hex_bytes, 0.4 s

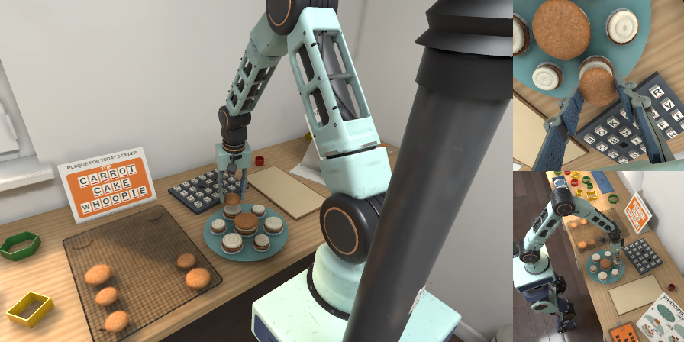R -62 553 797, -5 99 14, -96 -1 -28, 50. Base. Camera 647, 2 50 86, 100 -3 0

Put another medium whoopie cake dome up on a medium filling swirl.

8097F6881800800800A84800800800
